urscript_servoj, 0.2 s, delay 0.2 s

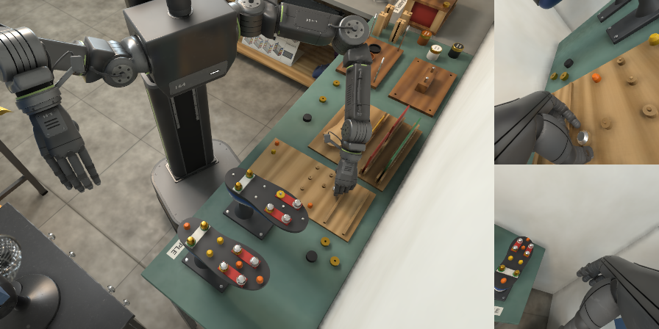R joints 6 122 24 101 -65 75 -158, 434 -367 477, 0 0 -100, 100 0 0, 81, tips 13 -10 103, 18 89 104, 3 90 105, -11 90 102, -24 88 86. L joints 85 54 -113 88 100 -26 -18, 560 242 22, 0 0 -100, -72 69 0, 17, tips 12 -18 105, 13 -60 105, 6 -36 62, -8 -34 56, -18 -33 50. Torso joints 665. Base. Camera 891 -315 1015, -47 30 -83, 52 85 2
servoj([0.1064, 2.1293, 0.4177, 1.7575, -1.1279, 1.3118, -2.7500]) # right
rq_move(0) # right
set_thumb([0.013, -0.010, 0.103]) # right
set_index([0.018, 0.089, 0.104]) # right
set_middle([0.003, 0.090, 0.105]) # right
set_ring([-0.011, 0.090, 0.102]) # right
set_little([-0.024, 0.088, 0.086]) # right
servoj([1.4832, 0.9444, -1.9801, 1.5359, 1.7439, -0.4563, -0.3101]) # left
rq_move(200) # left
set_thumb([0.012, -0.018, 0.105]) # left
set_index([0.013, -0.060, 0.105]) # left
set_middle([0.006, -0.036, 0.062]) # left
set_ring([-0.008, -0.034, 0.056]) # left
set_little([-0.018, -0.033, 0.050]) # left
set_torso([0.665])
set_base([0.000, 0.000, 0.0000])

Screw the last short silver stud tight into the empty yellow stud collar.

servoj([0.1068, 2.1283, 0.4171, 1.7596, -1.1285, 1.3110, -2.7486]) # right
servoj([1.4809, 0.9426, -1.9825, 1.5338, 1.7427, -0.4525, -0.3106]) # left
rq_move(226) # left
set_thumb([0.013, -0.025, 0.105]) # left
set_index([0.013, -0.056, 0.105]) # left
set_middle([0.006, -0.037, 0.062]) # left
